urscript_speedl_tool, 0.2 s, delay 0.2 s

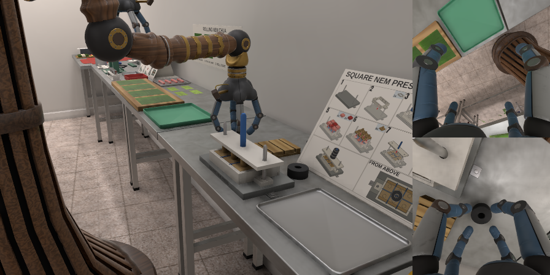R 93 374 1113, 0 100 0, -8 0 100, 66, tips 0 -43 179, 43 0 178, 0 42 179, -43 0 179. L -319 99 1430, 0 100 0, 63 0 -77, 195, tips 0 110 179, 110 0 179, 0 -110 179, -110 0 179. Base. Camera 424, -1 34 94, 100 2 0

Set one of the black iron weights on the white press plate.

speedl(in_tool([0.000, 0.001, 0.017, 0.00, 0.00, 0.00]), a=5) # right
rq_move(169) # right
set_thumb([0.000, 0.000, 0.000]) # right
set_index([0.000, 0.000, 0.000]) # right
set_middle([0.000, 0.000, 0.000]) # right
set_ring([0.000, 0.000, 0.000]) # right
speedl(in_tool([0.000, 0.000, 0.000, 0.00, 0.00, 0.00]), a=5) # left
rq_move(0) # left
set_thumb([0.000, 0.000, 0.000]) # left
set_index([0.000, 0.000, 0.000]) # left
set_middle([0.000, 0.000, 0.000]) # left
set_ring([0.000, 0.000, 0.000]) # left
set_base([0.000, 0.000, 0.00])
